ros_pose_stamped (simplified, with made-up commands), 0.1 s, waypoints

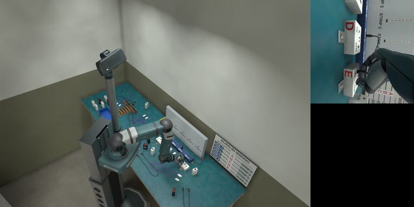R 445 352 37, 73 2 -68, 7 99 11, 0, tips 16 35 107, 19 54 110, 7 45 63. Base. Camera 638 -756 1617, -29 70 -65, 92 40 1
pose: {position: {x: 0.4452, y: 0.3524, z: 0.0368}, orientation: {x: 0.053, y: 0.916, z: 0.036, w: 0.397}}
gripper: {position: 0.0000}
thumb: {thumb_x: 0.0163, thumb_y: 0.0348, thumb_z: 0.1068}
index: {index_x: 0.0186, index_y: 0.0542, index_z: 0.1102}
middle: {middle_x: 0.0068, middle_y: 0.0448, middle_z: 0.0629}
base: {forward: 0.0000, left: 0.0000, turn_left: 0.000}

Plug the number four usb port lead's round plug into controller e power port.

pose: {position: {x: 0.4447, y: 0.3510, z: 0.0265}, orientation: {x: 0.051, y: 0.917, z: 0.035, w: 0.394}}
thumb: {thumb_x: 0.0208, thumb_y: 0.0598, thumb_z: 0.0880}
index: {index_x: 0.0257, index_y: 0.0264, index_z: 0.0830}
middle: {middle_x: 0.0068, middle_y: 0.0453, middle_z: 0.0626}
base: {forward: -0.0004, left: 0.0000, turn_left: 0.000}
